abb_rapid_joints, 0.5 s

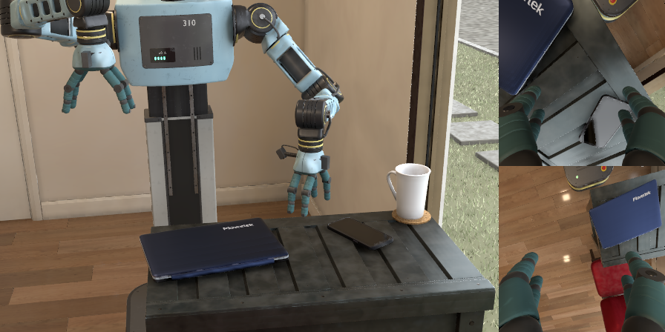R joints 108 35 -93 76 -77 101 147, 544 -191 376, 0 0 -100, 26 97 0, 112, tips 19 -66 131, 19 66 131, -19 66 131, -19 -66 131. L joints 26 37 -27 93 44 -98 -18, 490 286 87, 4 -2 -100, -76 65 -4, 108, tips 19 62 131, 19 -62 131, -19 -62 131, -19 62 131. Torso joints 713. Camera 1967 -73 752, -93 13 -35, 15 99 -2
T_ROB_R: MoveAbsJ [108.1,34.8,-92.8,75.9,-77.5,100.6,146.8], vmax, fine, tool0;
T_ROB_R: g_MoveTo 111.7;
T_ROB_R: Set_thumb [18.6,-65.9,131.2];
T_ROB_R: Set_index [18.6,65.7,131.2];
T_ROB_R: Set_middle [-18.6,65.7,131.2];
T_ROB_R: Set_ring [-18.6,-65.7,131.2];
T_ROB_L: MoveAbsJ [26.3,37.2,-26.6,93.1,44.1,-98.4,-17.5], vmax, fine, tool0;
T_ROB_L: g_MoveTo 107.7;
T_ROB_L: Set_thumb [18.5,61.8,130.9];
T_ROB_L: Set_index [18.6,-62.2,130.9];
T_ROB_L: Set_middle [-18.6,-62.1,131.0];
T_ROB_L: Set_ring [-18.6,61.5,131.4];
Set_torso [713.0];

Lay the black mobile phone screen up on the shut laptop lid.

T_ROB_L: MoveAbsJ [35.8,43.6,-27.7,74.2,50.2,-94.9,-52.7], vmax, fine, tool0;
T_ROB_L: g_MoveTo 108.0;
T_ROB_L: Set_thumb [18.5,62.0,130.9];
T_ROB_L: Set_index [18.6,-62.7,130.9];
T_ROB_L: Set_middle [-18.6,-62.6,130.9];
T_ROB_L: Set_ring [-18.6,61.9,131.3];
